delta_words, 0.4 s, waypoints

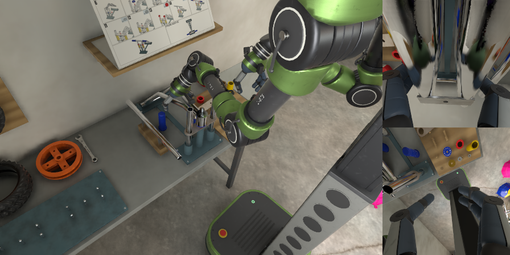R 235 677 760, 1 100 0, 94 -1 33, 47, tips 0 -32 145, 12 31 147, -12 32 147. L -31 838 829, -13 97 21, -82 1 -57, 84, tips 0 51 145, 12 -50 146, -12 -50 147. Base. Camera 960, 3 77 64, 100 -4 0

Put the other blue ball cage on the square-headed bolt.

R right 0 open 1t500501500i500499500m500500500 L right 7 up 65 near 16 cw 2 tipright 1 close 19t500487500i500513500m500512500 B500500500
